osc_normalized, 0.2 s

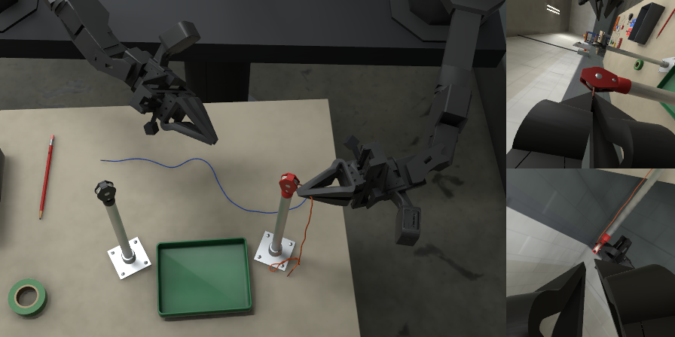R 542 0 304, 64 77 -7, -51 35 -79, 12. L 626 138 292, 29 -96 -1, -1 1 -100, 0. Camera 1031 22 1178, -45 4 -89, 1 100 4

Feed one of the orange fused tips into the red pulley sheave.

[-0.002, 0.002, 0.001, 0.000, 0.000, 0.000, 0.64, 0.000, 0.005, 0.001, 0.000, 0.000, 0.000, 0.64]
